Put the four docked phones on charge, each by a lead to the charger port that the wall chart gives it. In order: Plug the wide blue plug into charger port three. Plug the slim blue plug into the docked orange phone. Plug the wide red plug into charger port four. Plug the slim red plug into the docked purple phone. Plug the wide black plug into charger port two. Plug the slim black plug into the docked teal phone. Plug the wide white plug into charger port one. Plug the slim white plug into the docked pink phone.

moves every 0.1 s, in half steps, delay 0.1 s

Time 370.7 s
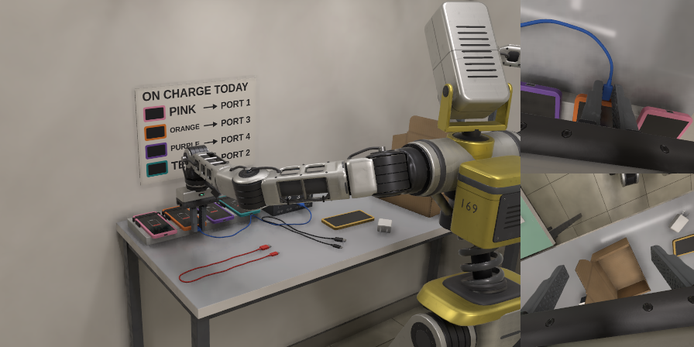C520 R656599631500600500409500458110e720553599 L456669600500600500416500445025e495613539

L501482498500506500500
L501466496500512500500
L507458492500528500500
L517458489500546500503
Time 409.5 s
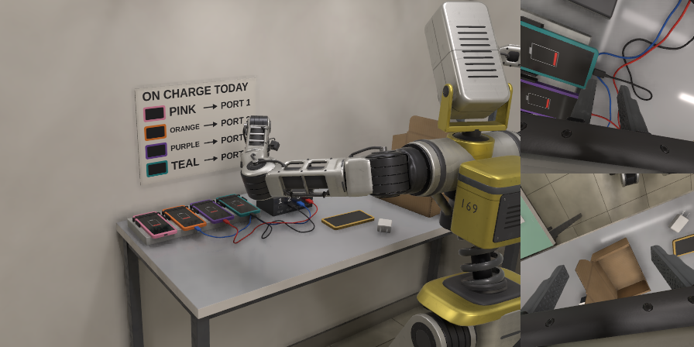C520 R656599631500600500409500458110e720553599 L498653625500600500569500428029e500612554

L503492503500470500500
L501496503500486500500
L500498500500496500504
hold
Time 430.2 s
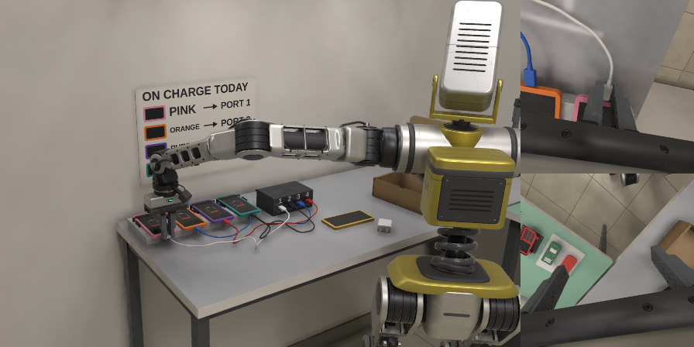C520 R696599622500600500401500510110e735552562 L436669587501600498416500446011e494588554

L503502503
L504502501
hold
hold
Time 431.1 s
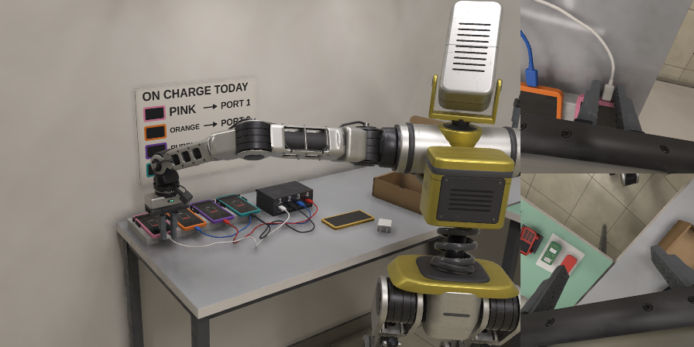C520 R696599623500600500401500510110e735552562 L437669587500600500416500445019e494588553

L503472497
L506448489500500500505
L507428479
L514420467500500500516
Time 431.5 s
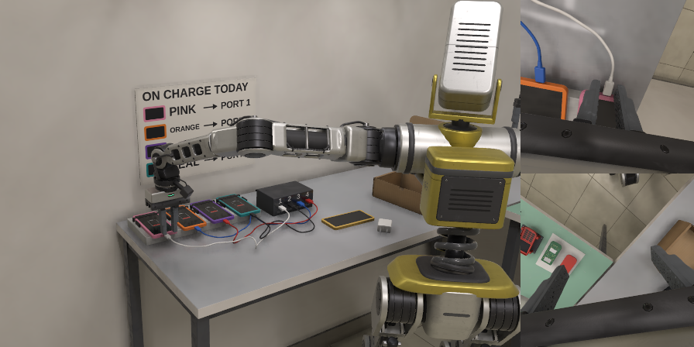C520 R696599623500600500401500510110e735552562 L437663586500600500416500446024e496585550

L521422454
L521434454500500500509
L517448466
L509468480
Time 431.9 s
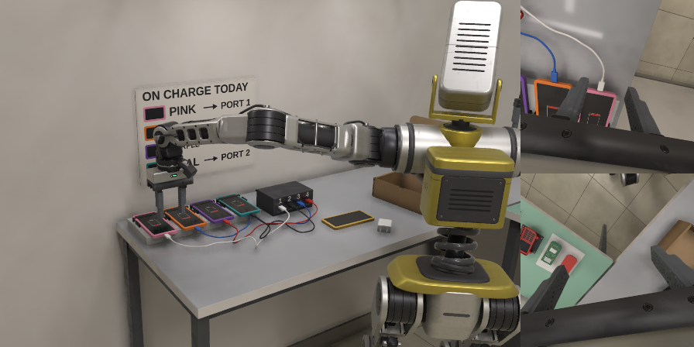C520 R696599623500600500401500510110e735552562 L441646578499600500416500446049e502577541

hold
L500498500
hold
L500500500
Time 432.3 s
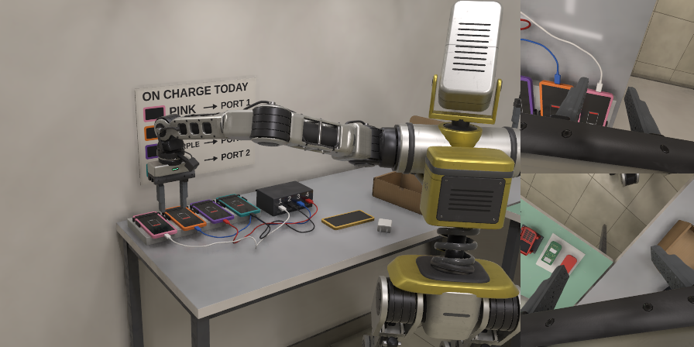C520 R696599623500600500401500510110e735552562 L442642575500600500416500446049e504575539

hold
hold
hold
hold
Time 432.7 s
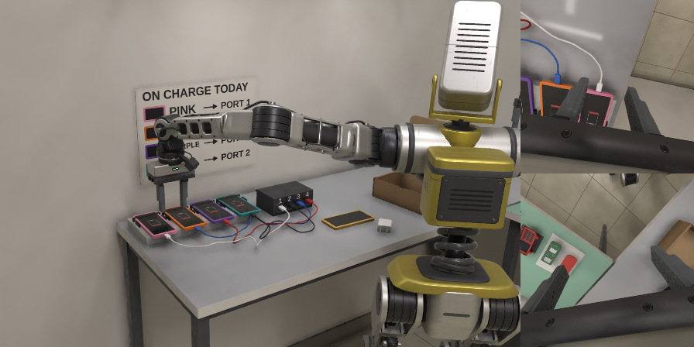C520 R696599623500600500401500510110e735552562 L442642575500600500416500446049e504575539

hold
hold
hold
hold
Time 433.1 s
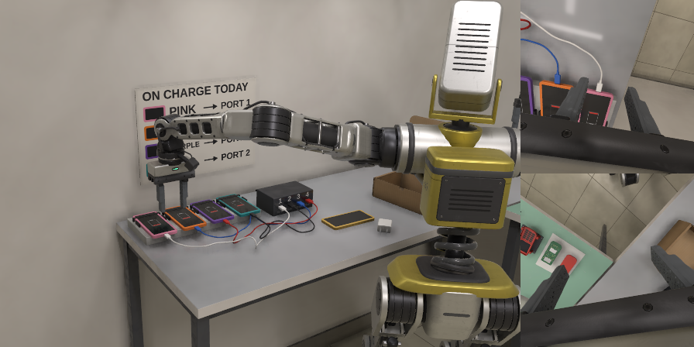C520 R696599623500600500401500510110e735552562 L442642575500600500416500446049e504575539

done
